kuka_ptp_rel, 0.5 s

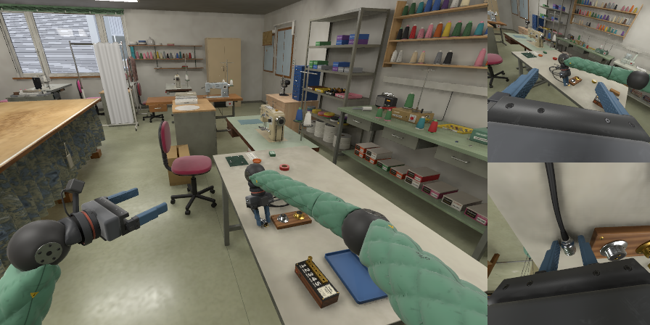R joints 71 19 -73 48 -108 106 6, 967 -221 15, -34 -13 -93, 35 -94 0, 36. L joints 18 23 -5 136 -125 60 -5, 682 146 344, 70 -71 -7, -71 -70 3, 110. Torso joints 679. Camera 156 -13 672, 90 -14 -42, -15 -99 0

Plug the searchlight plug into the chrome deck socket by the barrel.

R: PTP_REL {A1 -0.01, A2 0.04, A3 0.02, A4 0.17, A5 0.02, A6 0.05, A7 0.12}
R: GRIP(0.4)
